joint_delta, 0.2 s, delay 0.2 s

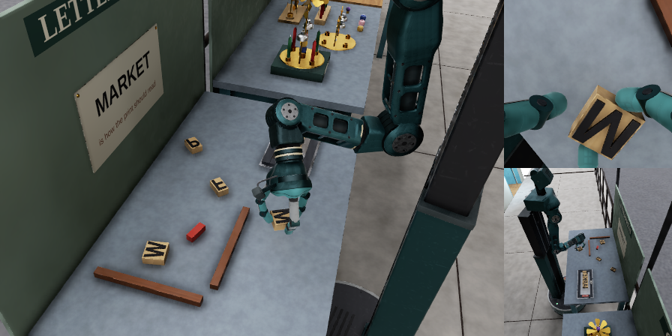R joints -32 -16 123 50 -107 96, 187 185 930, -7 11 -99, 65 -75 -13, 50, tips 0 -29 150, 30 18 152, -31 18 152. Torso joints 811. Base. Camera -52 845 1674, 34 -68 -65, -88 -48 4

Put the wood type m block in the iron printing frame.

R712543484464430219485t500500500i490494497m510494497 B500500500
